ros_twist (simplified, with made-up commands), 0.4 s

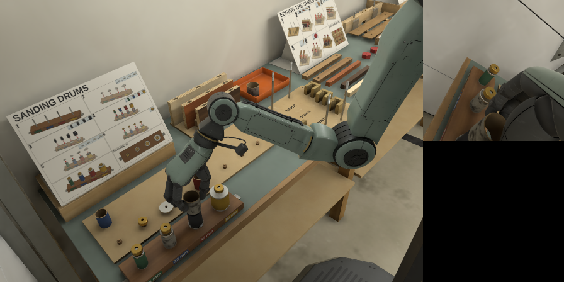R 392 405 130, 1 1 -100, 22 98 1, 37, tips 20 27 149, 30 83 150, 8 83 150, -13 48 74. Base. Camera -126 736 815, 60 -49 -63, -68 -72 -9

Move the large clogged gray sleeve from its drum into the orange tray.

twist: {linear: {x: 0.020, y: -0.041, z: 0.205}, angular: {x: 0.01, y: 0.01, z: -0.10}}
gripper: {position: 0.022}
thumb: {thumb_x: 0.000, thumb_y: 0.006, thumb_z: -0.001}
index: {index_x: 0.001, index_y: -0.003, index_z: -0.001}
middle: {middle_x: 0.000, middle_y: 0.000, middle_z: 0.000}
ring: {ring_x: 0.000, ring_y: 0.004, ring_z: -0.012}
cmd_vel: {linear: {x: 0.000, y: 0.000}, angular: {z: 0.000}}
